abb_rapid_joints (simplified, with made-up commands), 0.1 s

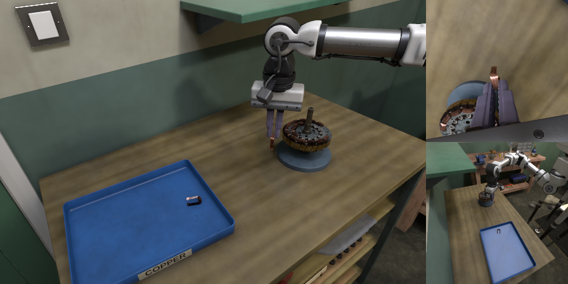R joints 54 108 -85 106 -71 90 -96, 712 12 145, -1 0 -100, 52 85 0, 7. Torso joints 562. Base. Camera 202 284 522, 79 -18 -58, -26 -97 -5
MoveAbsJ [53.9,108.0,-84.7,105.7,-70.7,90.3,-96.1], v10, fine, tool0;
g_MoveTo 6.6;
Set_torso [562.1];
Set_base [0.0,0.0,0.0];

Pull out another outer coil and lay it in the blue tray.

MoveAbsJ [48.8,107.0,-85.7,106.6,-72.0,86.8,-90.5], v400, fine, tool0;
g_MoveTo 0.0;
